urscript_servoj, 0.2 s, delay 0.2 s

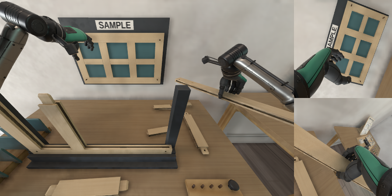R joints 83 49 -51 86 34 -111 70, 597 -394 1011, -5 -6 -100, 53 -85 2, 48, tips 15 17 124, 21 79 125, 4 79 125, -12 80 121, -27 87 110. L joints 79 45 -29 96 42 -71 -12, 674 295 1194, 62 31 -72, -75 51 -42, 66, tips 15 -6 124, 21 -88 126, 4 -87 126, -12 -88 122, -28 -89 109. Torso joints 206. Base. Head 0 24. Camera 170 0 1273, 83 0 -56, 0 -100 0
servoj([1.4411, 0.8619, -0.8959, 1.5050, 0.5966, -1.9359, 1.2227]) # right
rq_move(128) # right
set_thumb([0.015, 0.017, 0.124]) # right
set_index([0.021, 0.079, 0.125]) # right
set_middle([0.004, 0.079, 0.125]) # right
set_ring([-0.012, 0.080, 0.121]) # right
set_little([-0.027, 0.087, 0.110]) # right
servoj([1.3818, 0.7783, -0.5080, 1.6677, 0.7303, -1.2404, -0.2070]) # left
rq_move(78) # left
set_thumb([0.015, -0.006, 0.124]) # left
set_index([0.021, -0.088, 0.126]) # left
set_middle([0.004, -0.087, 0.126]) # left
set_ring([-0.012, -0.088, 0.122]) # left
set_little([-0.028, -0.089, 0.109]) # left
set_torso([0.206])
set_base([0.000, 0.000, 0.0000])
set_head([-0.0021, 0.4178])

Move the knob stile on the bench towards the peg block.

servoj([1.3112, 0.8169, -0.9414, 1.4030, 0.5344, -1.9023, 1.5354]) # right
rq_move(167) # right
set_thumb([0.016, 0.054, 0.112]) # right
set_index([0.021, 0.056, 0.120]) # right
set_middle([0.005, 0.066, 0.122]) # right
set_ring([-0.012, 0.073, 0.120]) # right
set_little([-0.027, 0.088, 0.110]) # right
servoj([1.3815, 0.7797, -0.5066, 1.6692, 0.7319, -1.2408, -0.2070]) # left
set_middle([0.004, -0.088, 0.126]) # left
set_ring([-0.013, -0.089, 0.122]) # left
set_little([-0.027, -0.089, 0.109]) # left
set_base([0.000, 0.000, 0.0003])
